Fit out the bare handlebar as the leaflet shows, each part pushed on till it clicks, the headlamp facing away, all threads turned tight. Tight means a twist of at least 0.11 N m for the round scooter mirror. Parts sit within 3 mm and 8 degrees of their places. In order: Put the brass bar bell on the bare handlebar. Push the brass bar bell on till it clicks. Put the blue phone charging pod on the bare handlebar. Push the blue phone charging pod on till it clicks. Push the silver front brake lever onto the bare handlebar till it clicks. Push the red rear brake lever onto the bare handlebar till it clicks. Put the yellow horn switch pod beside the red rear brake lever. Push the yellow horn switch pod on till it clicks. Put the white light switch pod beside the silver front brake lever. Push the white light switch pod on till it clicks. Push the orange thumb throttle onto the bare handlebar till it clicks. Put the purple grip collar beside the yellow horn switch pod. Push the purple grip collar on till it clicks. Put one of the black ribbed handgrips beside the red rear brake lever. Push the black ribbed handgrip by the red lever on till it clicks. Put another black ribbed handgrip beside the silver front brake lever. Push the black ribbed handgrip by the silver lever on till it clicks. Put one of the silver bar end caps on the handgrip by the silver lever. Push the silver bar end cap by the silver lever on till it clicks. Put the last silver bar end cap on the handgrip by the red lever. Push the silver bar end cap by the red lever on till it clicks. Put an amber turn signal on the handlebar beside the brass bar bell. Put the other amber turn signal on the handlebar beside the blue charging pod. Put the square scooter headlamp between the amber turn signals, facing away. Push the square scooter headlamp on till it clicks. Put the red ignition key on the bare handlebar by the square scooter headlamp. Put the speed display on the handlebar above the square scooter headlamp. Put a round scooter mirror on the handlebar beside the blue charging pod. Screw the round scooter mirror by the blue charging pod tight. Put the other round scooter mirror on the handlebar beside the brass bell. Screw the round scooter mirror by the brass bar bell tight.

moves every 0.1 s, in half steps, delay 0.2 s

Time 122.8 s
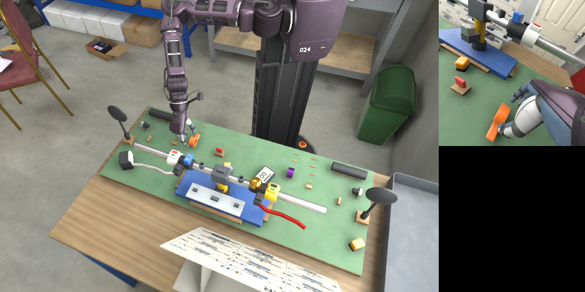C553 R464702411530595501461514409030t512511605i513568605m505537563r492534555l482532550e459622489

R504512500
R503510499
hold
hold
hold
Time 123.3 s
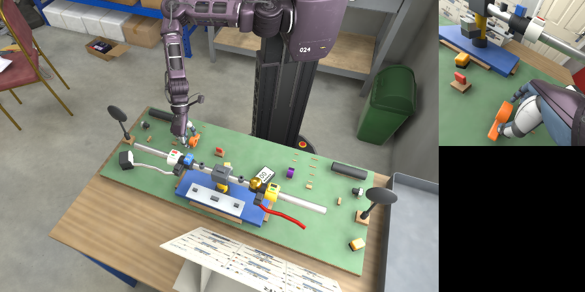C553 R464705411530595501461514409030t512510605i513568605m505537563r492534555l482532550e459623488

R504502500t500505500i500495500
hold
Rt500505500i500495500
R504500497498500499500t500505500i500495500
Rt500504500i500495500
R503500499500500500500t500501500i500495500
